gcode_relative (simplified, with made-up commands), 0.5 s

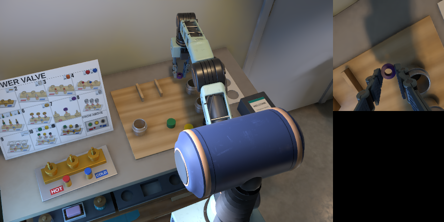R 683 -130 83, 1 0 -100, -27 -96 0, 28. Base. Camera -262 390 1193, 55 -27 -79, -39 -92 5

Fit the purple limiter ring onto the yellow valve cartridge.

G91 G1 X-43.7 Y95.4 Z38.6 A0.0 B0.0 C0.0 S17.3
